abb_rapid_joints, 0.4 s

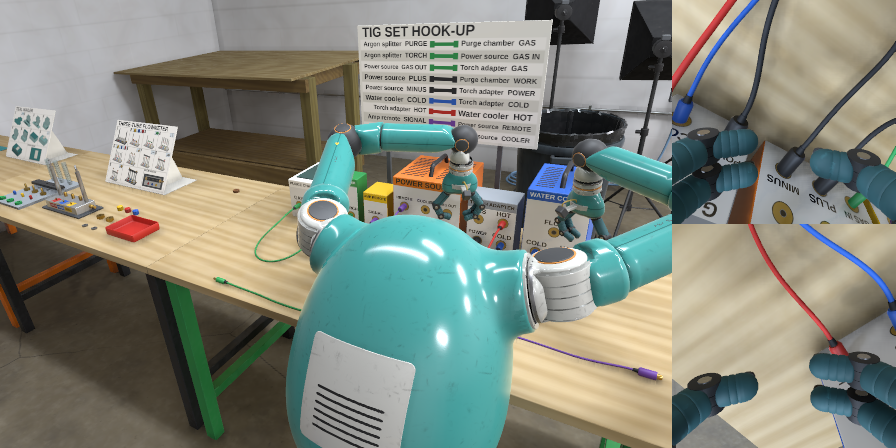R joints 110 74 -69 107 95 -94 1, 516 -231 155, 10 -5 -99, 54 84 1, 32, tips 0 -25 130, 12 24 130, -12 24 130. L joints 126 54 -80 101 100 -91 15, 503 80 167, 11 6 -99, -50 87 0, 32, tips 0 25 129, 12 -24 130, -12 -24 130. Torso joints 394. Base. Camera -658 -302 762, 74 50 -44, 53 -85 -7
T_ROB_R: MoveAbsJ [110.4,74.3,-68.6,106.7,95.0,-94.3,1.0], vmax, fine, tool0;
T_ROB_R: g_MoveTo 31.7;
T_ROB_R: Set_thumb [0.0,-24.9,129.5];
T_ROB_R: Set_index [11.5,23.6,130.3];
T_ROB_R: Set_middle [-11.5,24.1,130.2];
T_ROB_L: MoveAbsJ [125.7,53.7,-80.4,101.4,99.8,-90.9,14.8], vmax, fine, tool0;
T_ROB_L: g_MoveTo 32.0;
T_ROB_L: Set_thumb [0.0,25.1,129.4];
T_ROB_L: Set_index [11.5,-24.1,130.5];
T_ROB_L: Set_middle [-11.5,-24.0,130.3];
Set_torso [394.5];
Set_base [0.0,0.0,0.0];

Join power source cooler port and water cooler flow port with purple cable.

T_ROB_R: MoveAbsJ [111.2,80.3,-67.6,111.4,98.0,-97.4,17.1], vmax, fine, tool0;
T_ROB_R: g_MoveTo 32.0;
T_ROB_R: Set_thumb [0.0,-24.9,129.6];
T_ROB_R: Set_index [11.5,23.6,130.2];
T_ROB_R: Set_middle [-11.5,24.0,130.1];
T_ROB_L: MoveAbsJ [126.7,63.2,-81.9,109.3,102.6,-91.9,30.8], vmax, fine, tool0;
T_ROB_L: g_MoveTo 31.9;
T_ROB_L: Set_thumb [0.0,25.3,128.8];
T_ROB_L: Set_index [11.5,-24.9,130.1];
T_ROB_L: Set_middle [-11.5,-23.7,130.3];
Set_base [-0.1,0.0,0.0];
